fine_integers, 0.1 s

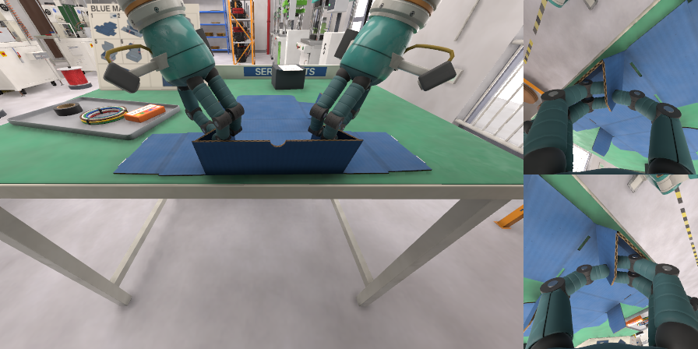R 449 -103 59, -2 30 -95, -72 66 22, 1, tips 0 -10 129, 12 7 132, -12 7 132. L 445 64 60, 1 -31 -95, 69 69 -22, 1, tips 0 10 129, 12 -8 131, -12 -7 132. Base. Head 0 40. Camera 192 0 196, 77 0 -64, 0 -100 0
44865,-10280,5918,-11863,27682,4315,56,0,-1029,12885,1152,737,13159,-1151,736,13184,44539,6406,6031,11039,27805,-4319,82,0,1029,12902,1152,-799,13118,-1152,-728,13160,0,0,0,19,6967

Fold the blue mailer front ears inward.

44850,-10166,5909,-12238,27556,4339,0,0,-399,12636,1152,-196,12540,-1152,50,12715,44424,6332,6035,11442,27723,-4417,47,0,490,12674,1151,54,12563,-1152,-79,12734,17,-5,0,39,6967
